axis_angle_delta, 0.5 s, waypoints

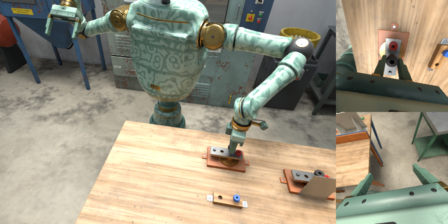R 322 -375 407, 71 19 -68, 33 -94 8, 110. L 296 450 91, 0 -1 -100, 98 17 0, 31. Base. Camera 912 455 750, -68 -34 -65, -46 89 2

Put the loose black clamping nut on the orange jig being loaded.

right position: -0.1 0.2 0.1; rotation: -0.64 -0.77 -0.01 0.1
left position: 0.0 -0.1 -0.2; rotation: 0.01 -0.01 -1.00 84.8; gripper: 0.0
base: 0.0 0.0 0.1
